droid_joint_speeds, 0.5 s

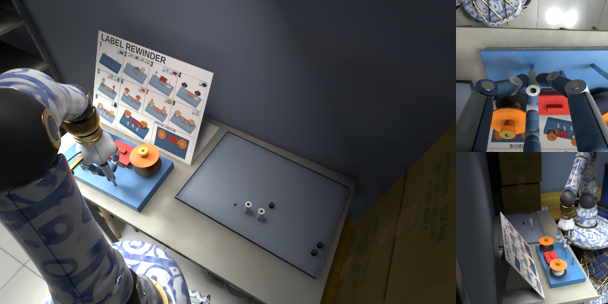R joints -23 8 3 124 -1 48 -13, 372 155 105, 0 0 -100, 76 65 0, 11, tips 0 -13 145, 13 7 146, -11 7 145. Torso joints 506. Camera -12 -192 756, 61 5 -79, 12 -99 4

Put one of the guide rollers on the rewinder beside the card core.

[-0.04, 0.13, -0.04, 0.07, 0.00, -0.20, 0.00, 1.00, 0.000, 0.000, 0.000, 0.000, 0.000, 0.000, 0.000, 0.000, 0.000, 0.000]
